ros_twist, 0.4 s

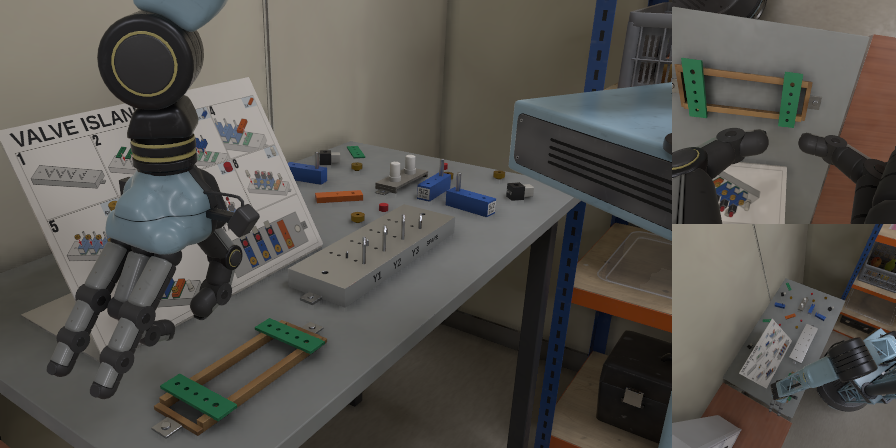R 206 612 94, 0 0 -100, -55 84 0, 31, tips 0 -29 158, 30 125 156, 0 26 160, -30 125 156. Base. Camera -406 702 460, 84 -37 -39, -40 -91 -1

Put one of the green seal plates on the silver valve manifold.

twist: {linear: {x: -0.004, y: 0.010, z: -0.065}, angular: {x: -0.01, y: 0.00, z: -0.10}}
gripper: {position: 0.031}
thumb: {thumb_x: 0.000, thumb_y: 0.000, thumb_z: 0.000}
index: {index_x: 0.000, index_y: 0.000, index_z: 0.000}
middle: {middle_x: 0.000, middle_y: 0.000, middle_z: 0.000}
ring: {ring_x: 0.000, ring_y: 0.000, ring_z: 0.000}
cmd_vel: {linear: {x: 0.000, y: 0.000}, angular: {z: 0.000}}
